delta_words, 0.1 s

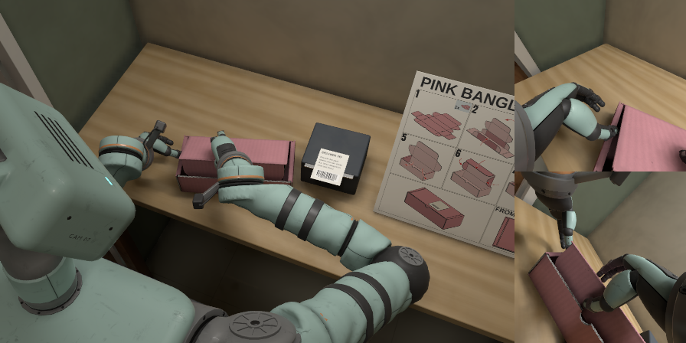R -113 875 611, -9 94 33, -24 -34 91, 45, tips 13 12 105, 17 70 105, 3 69 106. L -220 901 662, 64 72 26, 62 -29 -73, 40, tips 14 -13 105, 18 -66 105, 4 -66 105. Base. Camera 1743, -4 83 55, 100 5 0

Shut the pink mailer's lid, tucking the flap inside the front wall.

R down 4 away 1 tipaway 0 close 14t500504499i501498500m500499500 L down 8 away 1 tipleft 1 close 16t484493498i500500500 B500500500
